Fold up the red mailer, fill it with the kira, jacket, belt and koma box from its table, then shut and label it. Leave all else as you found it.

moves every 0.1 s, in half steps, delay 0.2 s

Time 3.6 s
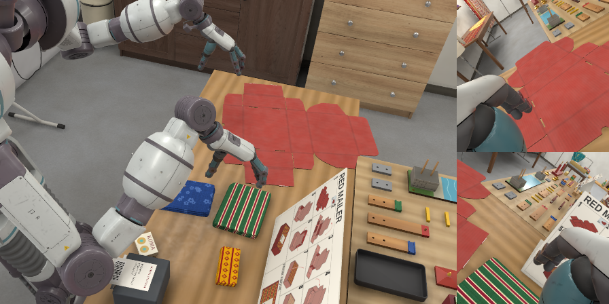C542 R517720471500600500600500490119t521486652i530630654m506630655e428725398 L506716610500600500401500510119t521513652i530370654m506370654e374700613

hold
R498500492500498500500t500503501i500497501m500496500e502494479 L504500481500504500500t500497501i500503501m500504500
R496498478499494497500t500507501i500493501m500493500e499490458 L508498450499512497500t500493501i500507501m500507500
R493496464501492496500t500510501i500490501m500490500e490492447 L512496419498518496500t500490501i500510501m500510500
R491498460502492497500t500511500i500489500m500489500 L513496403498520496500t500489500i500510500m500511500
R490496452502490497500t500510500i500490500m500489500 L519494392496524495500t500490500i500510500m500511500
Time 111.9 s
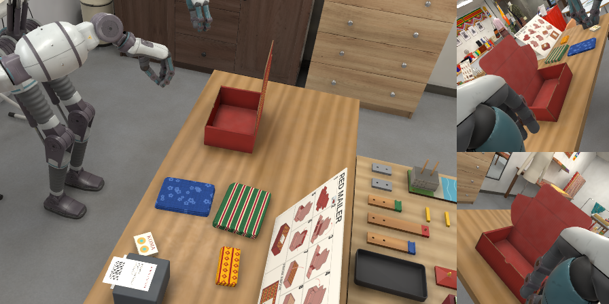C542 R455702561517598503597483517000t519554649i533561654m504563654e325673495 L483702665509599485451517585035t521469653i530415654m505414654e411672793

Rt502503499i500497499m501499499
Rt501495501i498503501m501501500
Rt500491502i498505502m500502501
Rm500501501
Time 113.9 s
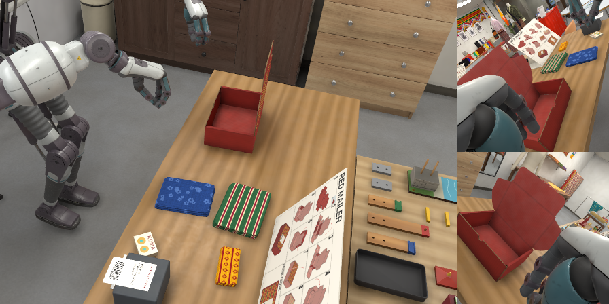C542 R455702530517598503597483518000t518551649i533565655m505565655e324673464 L483702635509599485451517585035t521469653i530415654m505414654e410672762

Rt505527490i497482491m501491495 B510459500
Rt504524491i497485493m501491496 B510459500
Rt502514495i496493497m501494497 B510459500
Rt500502499i497501500m501496498 B510460500
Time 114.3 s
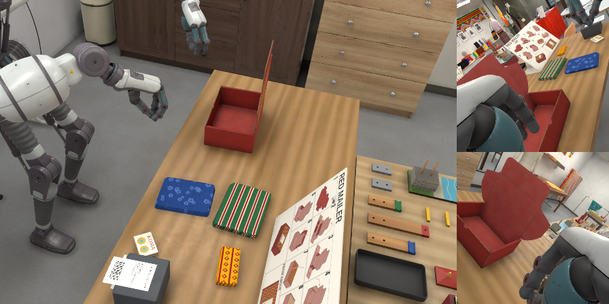C542 R454702513517598503597483518000t519556648i535558652m505563654e324673446 L482702618509599485451517585035t521469653i530415654m505414654e410672745

Rt499495502i497505502m501499499 B510461500
Rt499488503i499507503m500501500 B509463500
Ri500506503 B508465501
Rt499488503 B508468501
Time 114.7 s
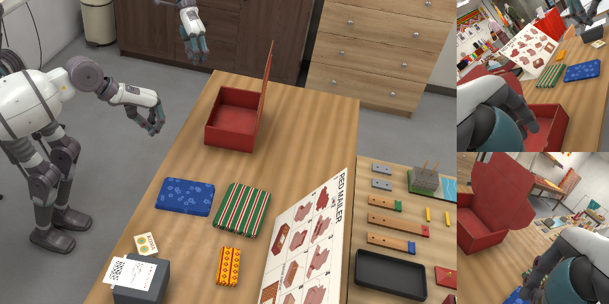C542 R454702496517598503597483518000t519561647i533559653m504564654e324673430 L482702600509599486451517585035t521469653i530415654m505414654e409672728

Rt499489503i501505502m500501501 B507470500
Rt498489503i502506502 B507473500
B506476500
Rt500501500i500498499m500499499 B505480500
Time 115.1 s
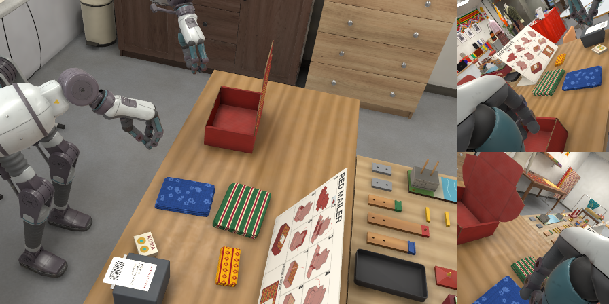C542 R454702482517598503597483518000t518558647i533561654m504563654e324673416 L481702587509599486451517585035t521469653i530415654m505414654e409672714

Rt503516495i498489495m501494497 B504483500
Rt505527490i497482491m501491495 B503487500
B502491500
Rt503513495i497494497m501494497 B501495500
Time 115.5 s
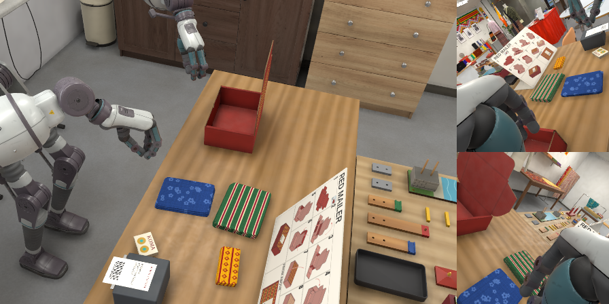C542 R454702473517598503597483518000t518552649i533561654m504564654e323673407 L481702578509599486451517585035t521469653i530415654m505414654e409672705

Rt501502499i497501501m502496498
Rt500495502i498505503m502498500
Rt499488504i498508504m501501501
Rt499488504i500506503
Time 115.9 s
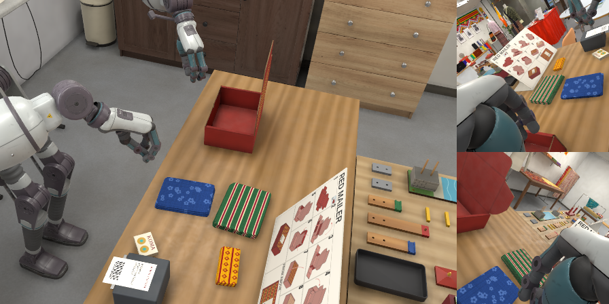C542 R454702471517598503597483518000t520562647i534556652m504563654e323673404 L481702575509599486451517585035t521469653i530415654m505414654e409672703

Rt499488503
Rt498489502i502505501m500501500
Rt498489502
Ri503507502
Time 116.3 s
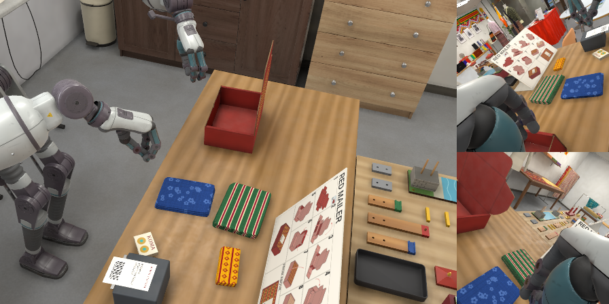C542 R454702471517598503597483518000t518559647i532560654m505564655e323673404 L481702576509599485451517585035t521469653i530415654m505414654e409672703

Rt498490502
hold
Rt501499500i501508502
Rt502498502i501512503m500503501
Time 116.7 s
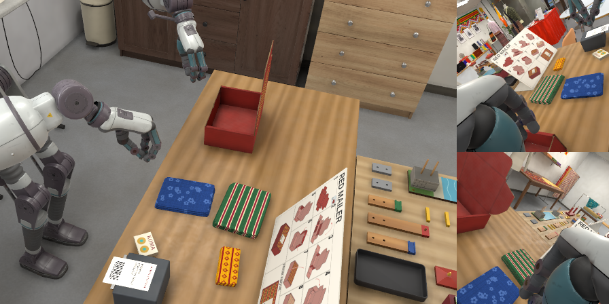C542 R454702471517598503597483518000t517550648i534561655m505565655e323673404 L481702575509599485451517585035t521469653i530415654m505414654e409672703

Rt501471507i502537505m499521504
Rt499437500i500569495m499560498
Rt501422486i500586477m500586483
Rt500438479i497564473m502572475
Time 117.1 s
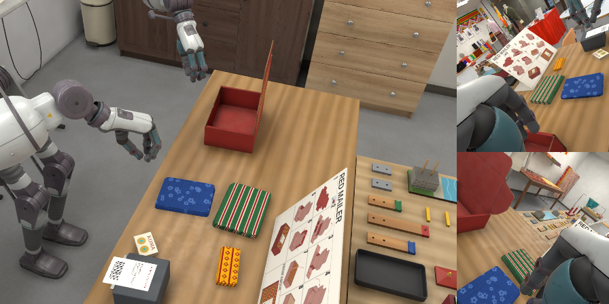C542 R454702471517598503597483518009t518542651i535574658m504570656e323673404 L481702575509599485451517585035t521469653i530415654m505414654e409672703

Rt501465481i496533478
Rt503484487m501512489
Ri498504495m500504495
Rt503497496i499501497
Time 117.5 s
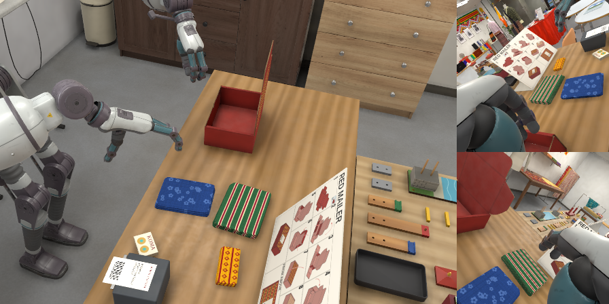C542 R454702471517598503597483518119t518462637i533657636m505657637e323673404 L481702575509599485451517585035t521469653i530415654m505414654e409672703

Rm500501498
R504502501t501502501i499494505m501497503
R526508501501506503500t500506504i499493505m501493506
R554518503501510503500t500508509i499494506m500490509
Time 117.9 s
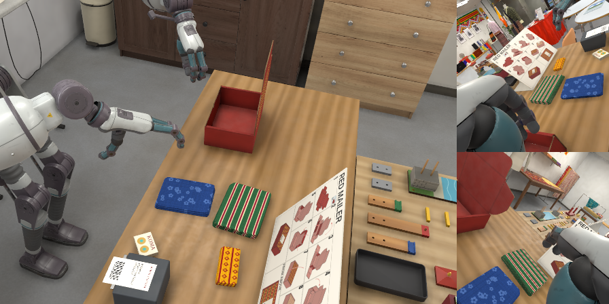C542 R454702471517598503597483518119t521455630i531660631m505660632e323673404 L481702575509599485451517585035t521469653i530415654m505414654e409672703

R586528508501516506500t500508508i500494505m500494505
R608534509500520507500t500504505m500495504
R623538512499524509500t500503502i500499500m501500500
R629540511498526506500t500504502i500497501m500498501
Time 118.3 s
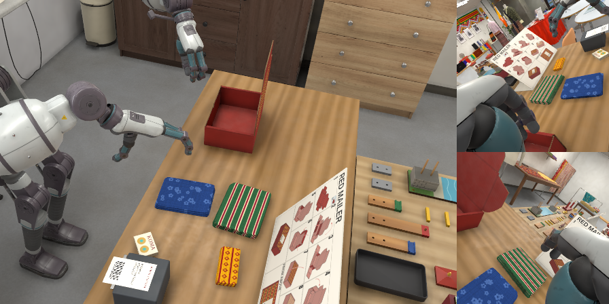C542 R463705471515599503598485511119t521463638i530653637m506652640e333681409 L481702575509599486451517585035t521469653i530415654m505414654e409672703

R629540511498526506500t500499499i500499501m500499501
R630540509498526506500t500501501i500500501m499500500e619524574
R630540509498524506500t500505503i500497502m500498501
R630542509498524506500t500499500i500499501m500500501
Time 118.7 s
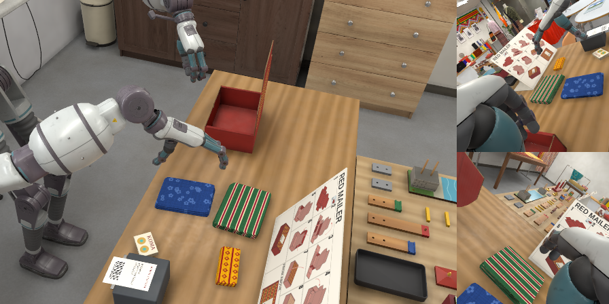C542 R488713473509600501599491494119t521467640i530649639m506650641e358692424 L481702575509599486451517585035t521469653i530415654m505414654e409672703

R624550510498524506500t500499499i500498501m500499500
R617562510498524506500t500505503i500495503m500497501
R590582506498518503500t500499500i500501500m500501500
R561594503497512501500t500499499m500501500e540510554
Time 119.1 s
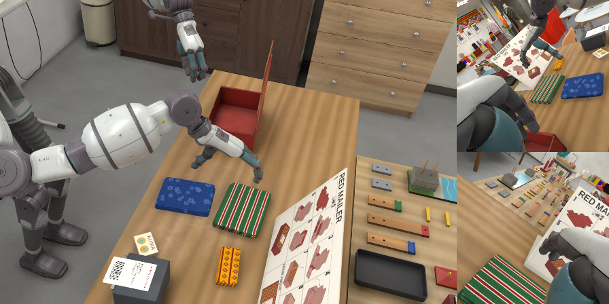C542 R514722475502600501597498478119t521467641i530648641m506649642e382693440 L481702575509599486451517585035t521469653i530415654m505414654e409672703

R529586500498506499500e513514531
R510560500
R499530497
hold
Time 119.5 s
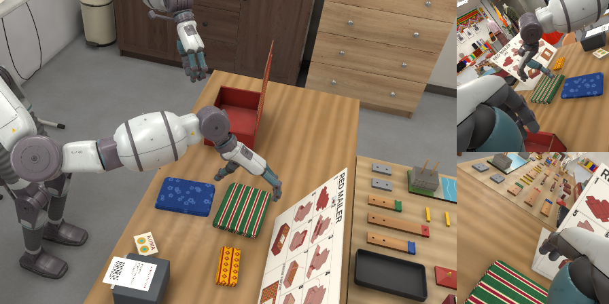C542 R528739477498600500595502469119t522469642i530649641m506649642e393695453 L481702576509599486451517585035t521469653i530415654m505414654e409672703

hold
hold
R500516500
R501530498
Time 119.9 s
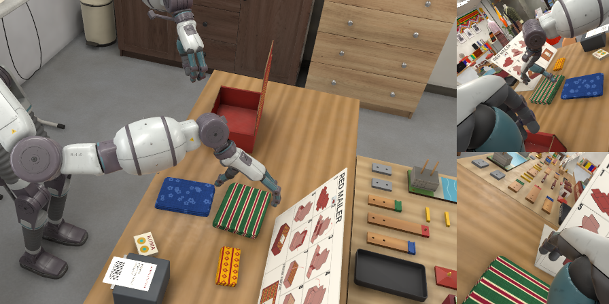C542 R528743476500600500595500469119t522470642i530649641m506649642e392696453 L481702575509599485451517585035t521469653i530415654m505414654e409672703

R501550498
R501556498
R498552499
R500538500
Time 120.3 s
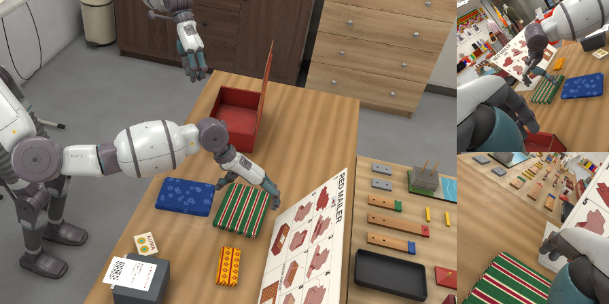C542 R528748476500600500595500469119t522470642i530649641m506649642e391697455 L481702575509599486451517585035t521469653i530415654m505414654e409672703

R500518500
hold
hold
hold
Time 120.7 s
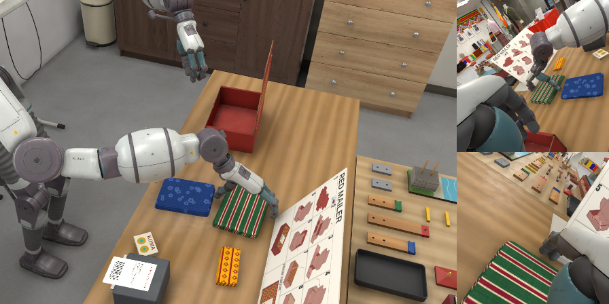C542 R528757476500600500595500469119t522470642i530649641m506649642e391700457 L481702575509599485451517585035t521469653i530415654m505414654e409672703

Rt500502501i500497502m500499501
Rt500505504i500494505m500495504
hold
Rt500503502i500494504m500495504
Ri500493505m500495504
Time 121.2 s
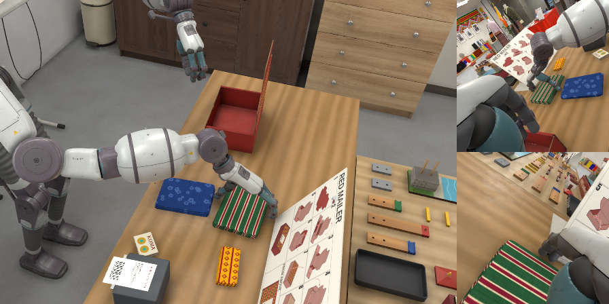C542 R528757476500600500595500468119t522472644i530646644m506647644e391700457 L481702575509599485451517585035t521469653i530415654m505414654e409672703

Ri500493504m500495503
Rt500501500i500494503m500495503
Rt500503502i500493504m500495503
Rt500503502i500499500m500496503
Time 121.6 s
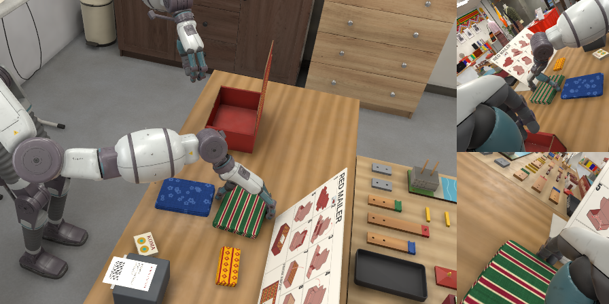C542 R528757476500600500595500468119t522474645i530638649m506640648e391700457 L481702575509599485451517585035t521469653i530415654m505414654e409672703

Rm500495503
Rt500498499i500499499m500495503
Ri500500499m500495503
Rm500494503
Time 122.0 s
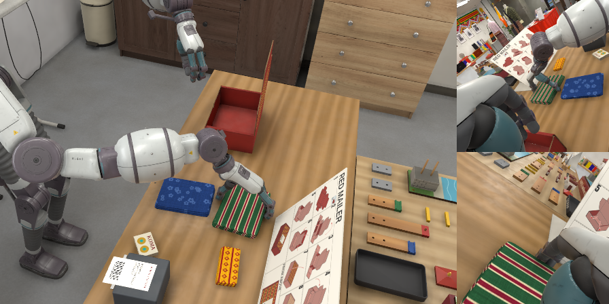C542 R528756476500600500595500469119t521476646i530636651m506635652e391700457 L481702575509599485451517585035t521469653i530415654m505414654e409672703

Ri500502498m500493501
Rm500492501
Ri500503498
Ri500503498m500496501
Ri500503498m500496501
Ri500503498
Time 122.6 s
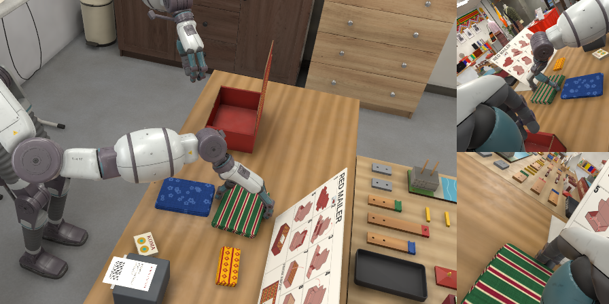C542 R528756476501600500595499469119t521473645i529633652m506632653e390700457 L481702575509599485451517585035t521469653i530415654m505414654e409672703

Ri500503498
Ri500503498
Rt500508503i500493502m500499500
Rt500513505i500490504m500497501
Rt500517506i500488504m500495501
Rt500514504i500488504
Ri500487504m500494501
Rt500510502
hold
R500508500
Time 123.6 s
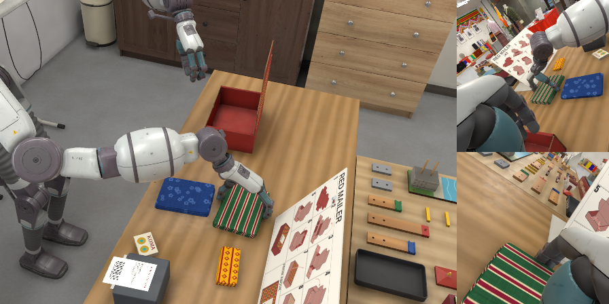C542 R528756476500600500595500469119t522480648i530633652m506631653e391700457 L481702576509599485451517585035t521469653i530415654m505414654e409672703

R500506500 L503500499t500502500i500498500m500498500
R500492500t499507502i499486504m500494501 L509496497496506499500t500506500i500495500m500495500
R499474502 L519492494491512499500t500509500i500491500m500491500
R497440508503500499500e502484482 L525486493487514498500
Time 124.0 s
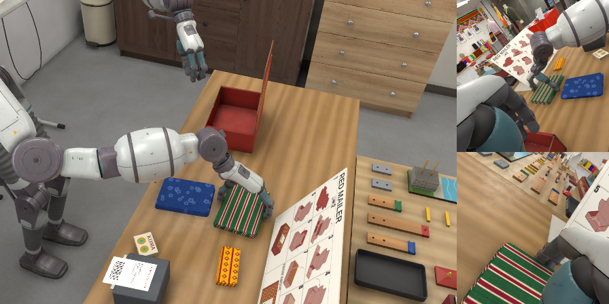C542 R528756476500600500595500468119t522481648i530632653m506631653e391700457 L481702575509598485451517585036t521470653i530414654m505413654e409672703

R495410514506500499500e501478477 L525484493485516497500
R491394520508500498500e501478477 L527484492482518498500
R484396528511498498500e497484479 L533484491481520499500
R468408539518496495500e484496477 L537484489479522498500
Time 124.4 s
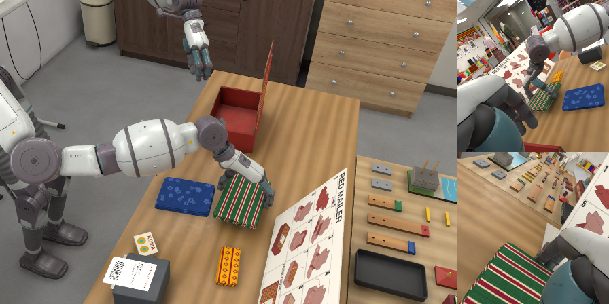C542 R527743478501600502595500468119t522480648i530631653m506630654e391697454 L486699573509597475461526588052t521478653i530405655m505405654e409672702

R454422549523496494500 L538484487479524498500
R439440557528496495500 L538484487481522496500
R431450565532494493500 L537480489481522496500
R429458568533494494500t499507501 L537480489481522496500
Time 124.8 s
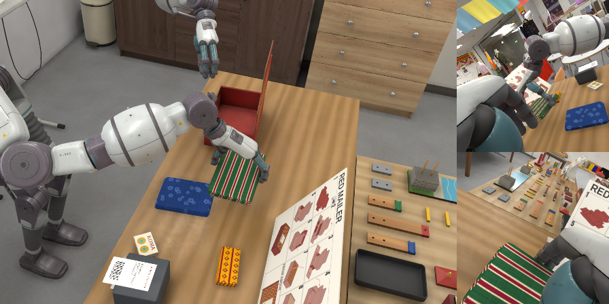C542 R520725487505599515596500470119t522480648i530631653m506630654e387697449 L493695571505592461476539589053t521478653i530405655m505405654e412676697

R431460572534494492500 L538482487479524498500
R444460578534494492500 L539482486479522498500
R458466585536494493500e467534516 L538484487479522498500
R480470596536494493500e486532531 L538482487481522496500
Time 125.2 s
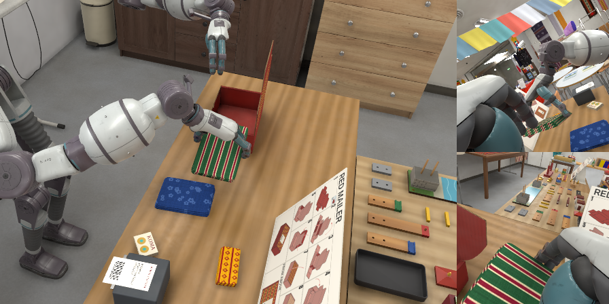C542 R506716502510593537597500474119t522480648i530631653m506629654e377704447 L501691568500585447491552585053t521478653i530405654m505405654e417683688

R498476598534494492500 L538482487481522496500
R516482601532494493500 L535486488482520498500
R526486593529496493500 L531488490487518498500
R523492576522496493500 L526490491488516499500
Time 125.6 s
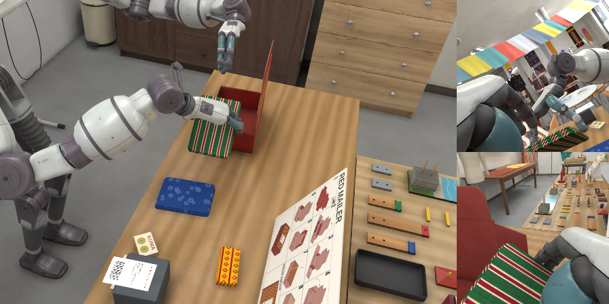C542 R503710522513581558598500478119t521480648i530631653m506629654e373711453 L508687565492577436505564577053t521478653i530405654m505405654e424689675

R517496553515498496500 L522490493489512498500
R509496526 L512494493494508498500
hold
R498498499 L500500500500500500500
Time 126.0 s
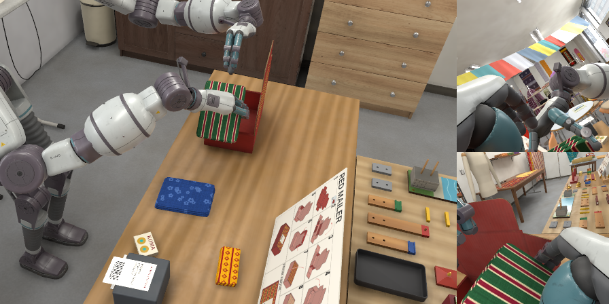C542 R508708537513571569598500481119t521480648i530631653m506629654e376715464 L513684563487571431513571570053t521478653i530405654m505405654e430689665

hold
R498500499501500498500
R500500500
L497506493t500495500i500503500m500503500
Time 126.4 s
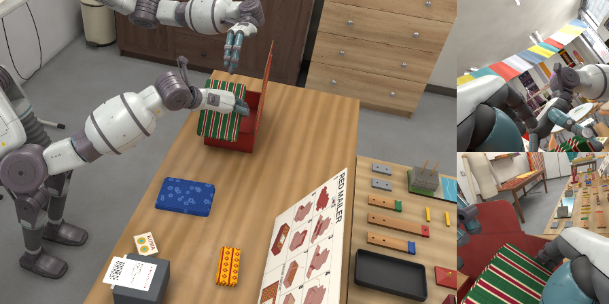C542 R508707537514571569598500480119t521480648i530631653m506629654e376715465 L513684563486571431514571569053t521478653i530405654m505405654e431689663

R500498500 L496516485t500493500i500505500m500505500
L494526474
L493532468t500495500i500505500m500504500e498512489
L492536463t500496500i500505500m500504500
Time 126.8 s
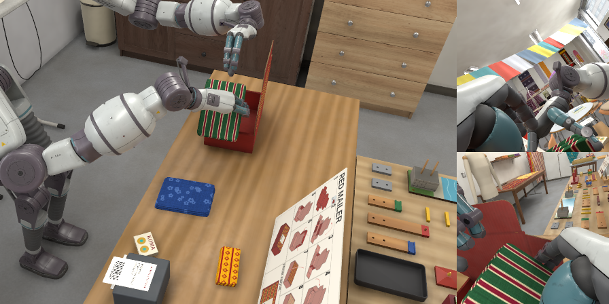C542 R508708537514571569598500480119t521480648i530631653m506629654e376715465 L513686561486571431514571569044t521473653i530409654m505409654e431690663

L493536464t500496500m500504500
L492534466t500496500i500505500m500504500
L493530471t500496500i500505500m500504500
L493522478t500496500m500504500
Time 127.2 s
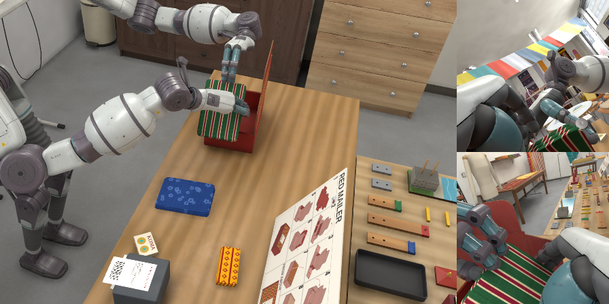C542 R508708537514571569598500480119t521480648i530631653m506629654e376716465 L511693554486571431514571569035t521469653i530414654m505413654e431693659

L497510491t500496500i500505500m500504500
Lt500495500i500505500m500504500
Lt500501500i500505500m500504500
Li500505500m500504500
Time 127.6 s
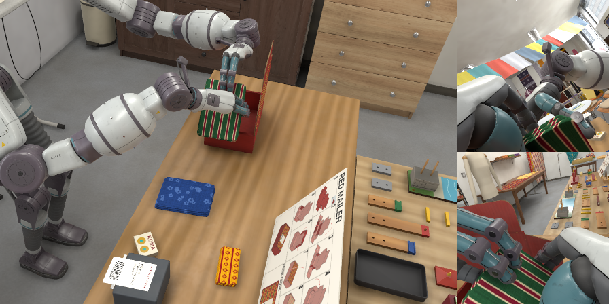C542 R508708537514571569598500480119t521480648i529631653m506629654e376716465 L510697550486571431514571569025t522465654i530420655m505418654e430695656

Li500505500m500504500
Li500505500m500504500
Li500505500m500504500
Li500505500m500505500
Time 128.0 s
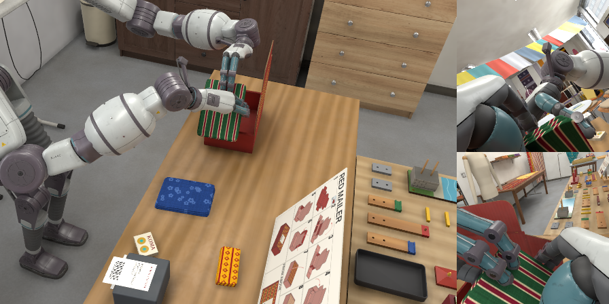C542 R508708537514571569598500480119t521480648i529631653m506629654e376716465 L510697550486571431514571569021t521466654i530426655m505423654e430695657

Li500505500m500505500
Li500501500m500505501
Lm500505500
Lm500505500
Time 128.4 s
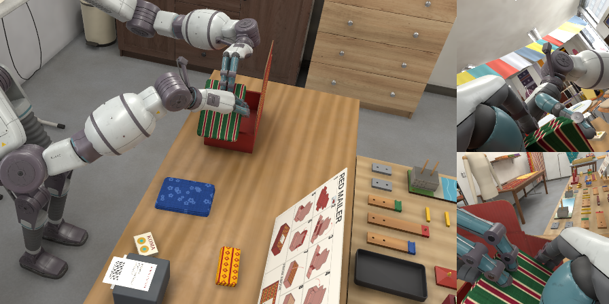C542 R508708537514571569598500480119t521480648i529631653m506629654e376716465 L510697550486571431514571569017t521467654i530431655m505429654e430695657

Lt500490498i500507498m500502499
Lt502478494i499513495m501505497
Lt503469490i499519492m501508495
Lt503469490i499520492m501510495
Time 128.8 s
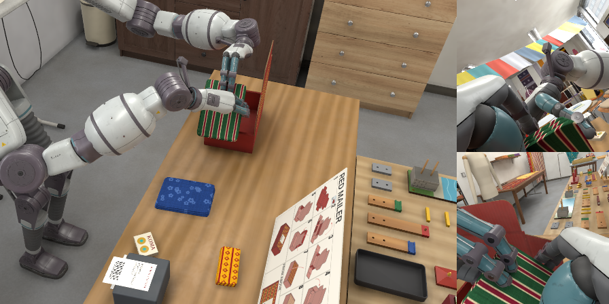C542 R508708537514571569598500480119t521480648i529630653m506629654e376716465 L510697550486571431514571569014t521466654i530431655m505431655e430695657

hold
hold
Li498520491
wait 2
R500500500t500505501i500491503m500495501
Rt500501500i500498501m500499500
Rt500501500i500499500m500500499
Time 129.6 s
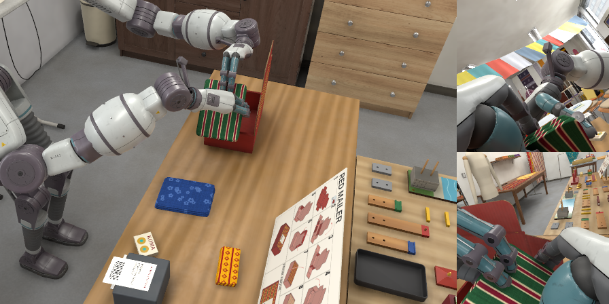C542 R508708537514571569598499480119t521478647i530632653m506631654e376716465 L511697550486571431514571569011t522464653i531433655m506432654e430695656

Rt500501500i500499500m500500499
Rt500501500i500502499m500501499
Rt500501500i500505498
Rt501498498i500507496m500504498
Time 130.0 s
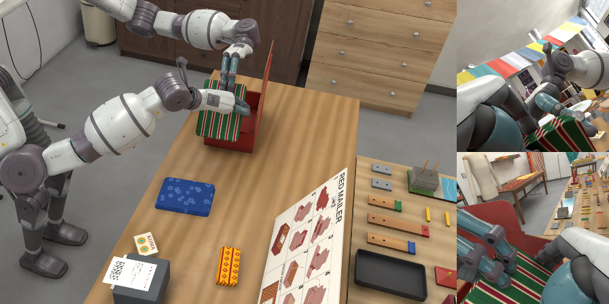C542 R508708537514571569598499480119t521475646i530633652m506632653e376716465 L510697550486571431514571569011t522464653i531433655m506432654e430695657

Rt501494496i500510492m500510494
Rt500489492i500511491m500515490
Rt497494496i500511492m500511493
Rt500498498i500505495
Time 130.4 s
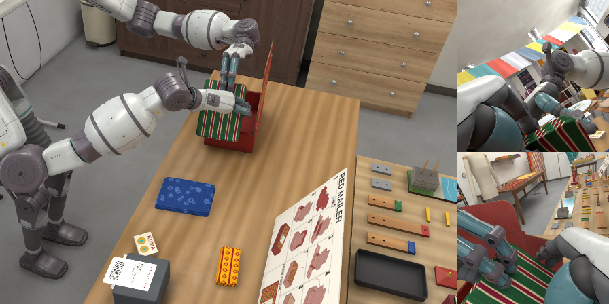C542 R508708537514571569598499480119t522471643i530640648m506639649e376716465 L510697550486571431514571569011t521464653i531433655m506432655e430695657

Ri500501499
Rt502503502
hold
hold
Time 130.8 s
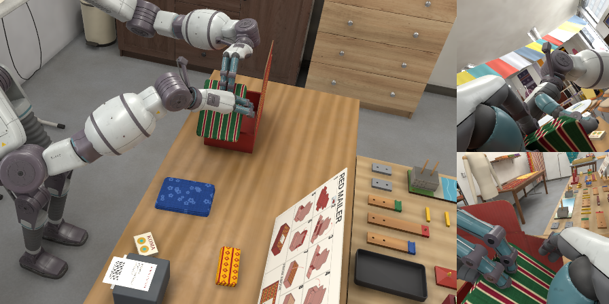C542 R508708537514571569598500480119t521467641i530647642m506647643e376716465 L510697550486571431514571570011t521464653i531433655m506432655e430695657

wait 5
R500498500
hold
Lt504470489
hold
hold
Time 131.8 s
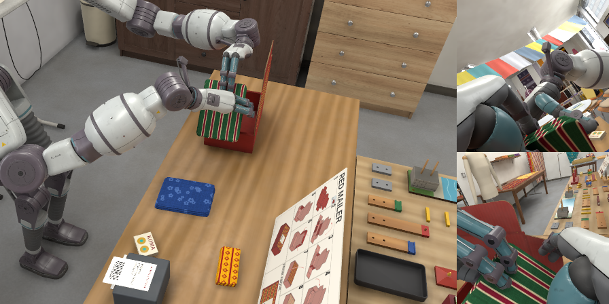C542 R508707537514571569598500480119t522469642i530647642m506647643e376715465 L510697550486571431514571570011t521464653i531433655m506432655e430695657

R496486488t500501501i500497502m500497502
R492470470499502502500t500504502i500496503m500496503
R485450444498508503500
R478446426494514508500t500502501i500498501m500499500 L499498502
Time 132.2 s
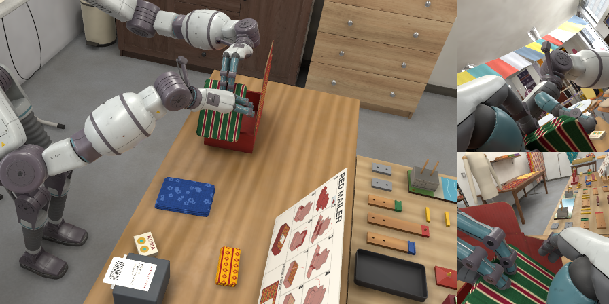C542 R508706536514571569598500480119t522470642i530646643m506646644e376715464 L511697550486571431514571569011t522463653i531432655m506432655e430695657

R473464426490528515500t500499499m500499500 L505494513
R470488438486538520500t500500501e495490479 L513488531
R470508452484544523500t500502501i500497502m500498501e498496492 L523484559
R473514457483546522500t500501500i500500501m500500501e506496502 L531484582
